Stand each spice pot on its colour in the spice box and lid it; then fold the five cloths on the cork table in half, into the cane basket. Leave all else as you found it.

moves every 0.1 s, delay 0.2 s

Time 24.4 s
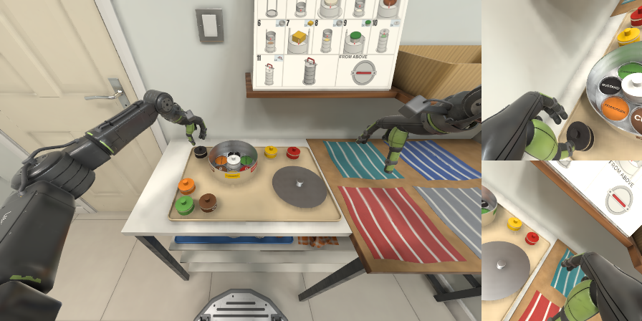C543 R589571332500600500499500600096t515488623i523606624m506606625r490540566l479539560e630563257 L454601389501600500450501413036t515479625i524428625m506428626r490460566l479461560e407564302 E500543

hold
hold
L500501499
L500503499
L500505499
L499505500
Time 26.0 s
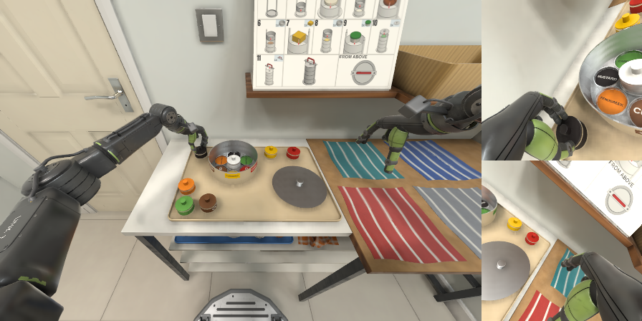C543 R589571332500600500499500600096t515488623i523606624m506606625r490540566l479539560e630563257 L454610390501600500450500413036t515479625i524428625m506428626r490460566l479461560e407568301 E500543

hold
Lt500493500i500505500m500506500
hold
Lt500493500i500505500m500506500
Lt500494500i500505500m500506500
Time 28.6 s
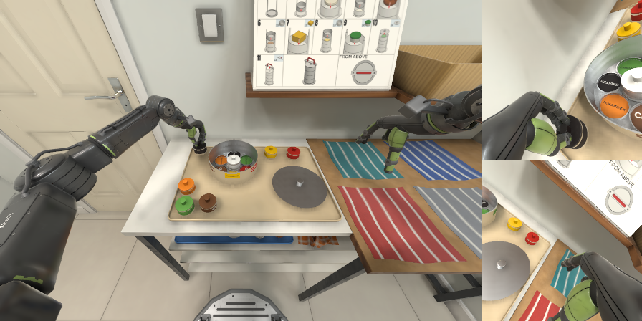C543 R589571332500600500499500600096t515488623i523606624m506606625r490540566l479539560e630563257 L454601389501600500450501413008t515464625i524440625m506442626r490459557l478459552e407563302 E500543

L501476500i499507498
L506480499
L512485499
L519492498
L525496498
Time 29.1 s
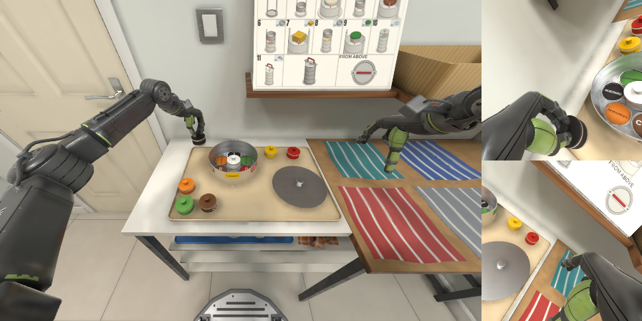C543 R589571332500600500499500600096t515488623i523606624m506606625r490540566l479539560e630563257 L456590389501600500450500413008t515464625i524440625m506442626r490457556l478458551e409558304 E500543

L528498498
L529498498
L529499497e517496508
L528499497e516496506
L528498498e518497506
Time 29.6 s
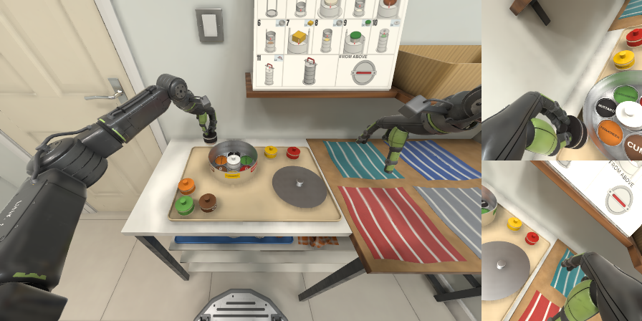C543 R589571332500600500499500600096t515488623i523606624m506606625r490540566l479539560e630563257 L471589389500600500450500413008t515464625i524440625m506442626r490457556l478458551e417557307 E500543

L528498498e519498506
L526499498e518498505
L524500498
L519503498
L513508498t500486496
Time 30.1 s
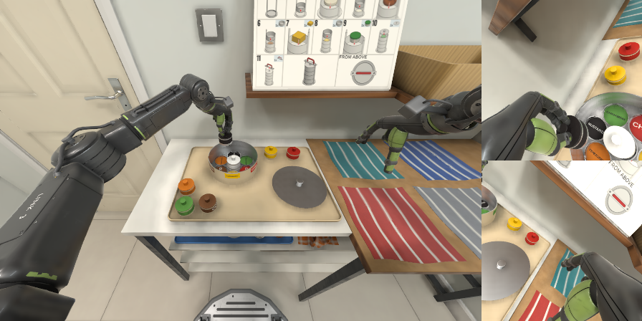C543 R589572332500600500499500600096t515488623i523606624m506606625r490540566l479539560e630563257 L486589388501600500450500413008t515464625i524440625m506442626r490457556l478458551e426556310 E500543

L507514498
L502517499
L499519499
L499519499
L499518499
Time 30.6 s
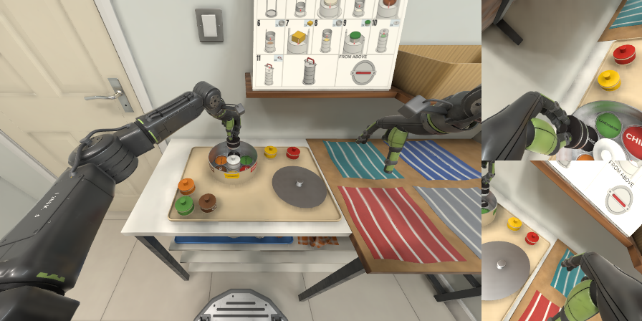C543 R589571332500600500499500600096t515488623i523606624m506606625r490540566l479539560e630563257 L492596388501600500450500413008t515464625i524440625m506442626r490457556l478458551e429560311 E500543

L499516499
L499509498
hold
L499498499
hold
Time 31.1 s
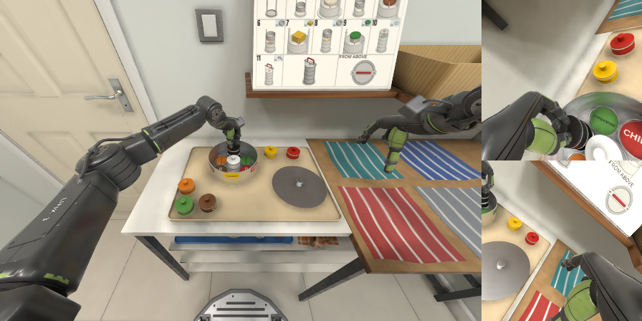C543 R589571332500600500499500600096t515488623i523606624m506606625r490540566l479539560e630563257 L492604388501600500450500413008t515464625i524440625m506442626r490457556l478458551e428564310 E500543

hold
L499501500
L498503500
L498504499
L499504499
L499505499
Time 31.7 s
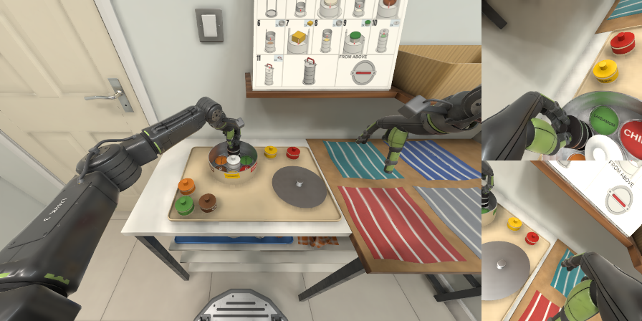C543 R589571332500600500499500600096t515488623i523606624m506606625r490540566l479539560e630563257 L492606388501600500450500413008t515464625i524440625m506442626r490457556l478458551e428564310 E500543

L499505499
L499505500
L499498500
hold
hold
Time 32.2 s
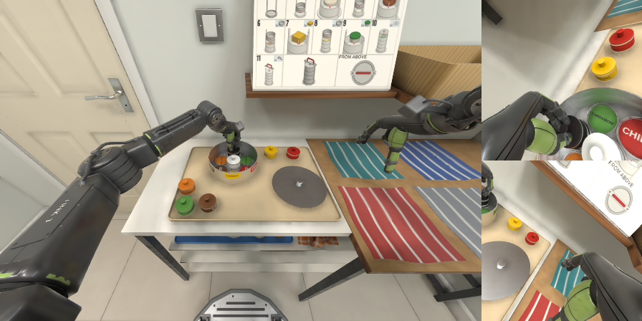C543 R589571332500600500499500600096t515488623i523606624m506606625r490540566l479539560e630563257 L492608388501600500450501413008t515465625i524441625m506443626r490457556l478458551e429566310 E500543

hold
hold
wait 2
L499500499
L499501499
L499502499
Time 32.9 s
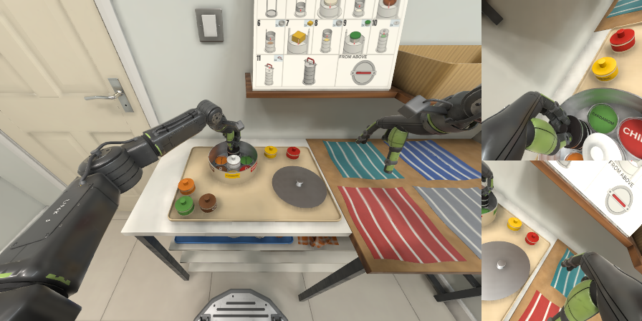C543 R589571332500600500499500600096t515488623i523606624m506606625r490540566l479539560e630563257 L492608388501600500450500413008t515465625i524441625m506443626r490457556l478458551e429565310 E500543

L499503499
L499503500
L499498500
hold
hold
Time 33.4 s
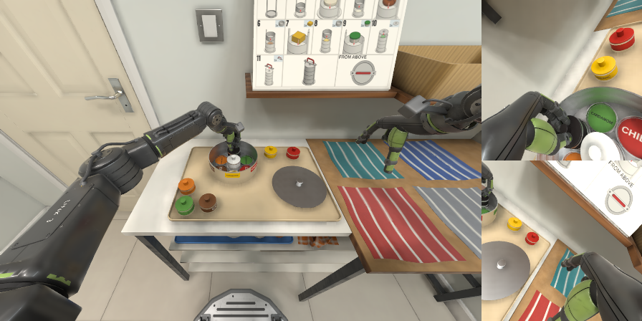C543 R589571332500600500499500600096t515488623i523606624m506606625r490540566l479539560e630563257 L492608388501600500450501413008t515465625i524441625m506443626r490457556l478458551e429566310 E500543

L499499499t499485495m500506497
hold
hold
L499497499500504500500
L499496500500508501500
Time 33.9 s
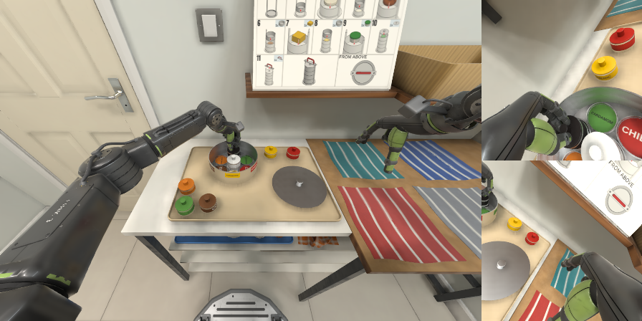C543 R589571332500600500499500600096t515488623i523606624m506606625r490540566l479539560e630563257 L492608388501600500450501413008t515465625i524441625m506442626r490457556l478458551e429566310 E500543

L500496500500510501500
L500496499500511500500
L500497499500512499500
L499498499500512500500
L499498499500513500500
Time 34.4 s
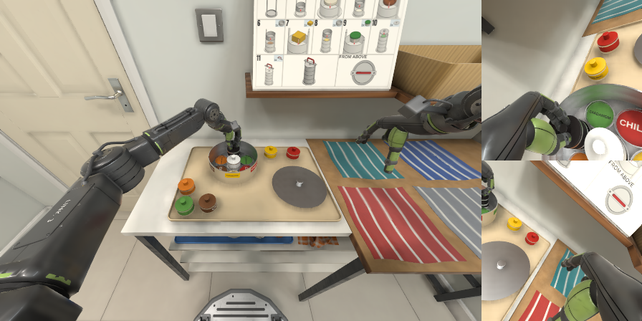C543 R589571332500600500499500600096t515488623i523606624m506606625r490540566l479539560e630563257 L492607389500600500435500424008t514464625i524441625m506442626r490457556l478458551e430566310 E500543

L499498500500514500500
L499499500500514499500
L500498499500513499500t501486495
L499498499500512500500
L499498499500511500500
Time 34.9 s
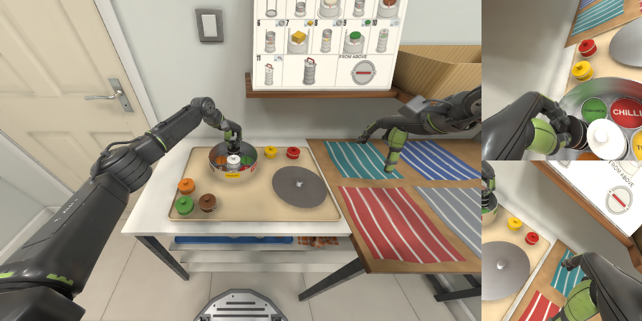C543 R589571332500600500499500600096t515488623i523606624m506606625r490540566l479539560e630563257 L492607389500600500418500443008t514464625i524441625m506442626r490457556l478458551e435566311 E500543

L499498500500510500500
L499498500500508500500
L499498499500505500500
hold
hold
